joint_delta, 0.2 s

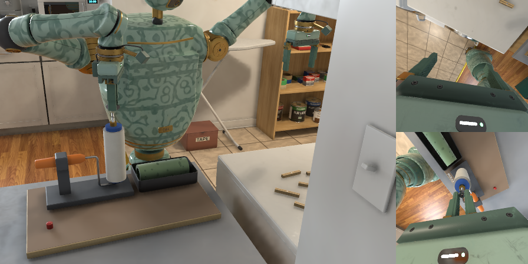R joints 138 57 -109 106 -109 122 -55, 449 -297 277, 0 -1 -100, 88 -48 0, 13. L joints 3 131 14 106 162 -101 53, 411 389 305, 0 0 -100, 0 -100 0, 110. Torso joints 283. Base. Camera 1393 -608 635, -78 48 -40, 51 86 4

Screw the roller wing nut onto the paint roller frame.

R491506501509498489509487 B500500500
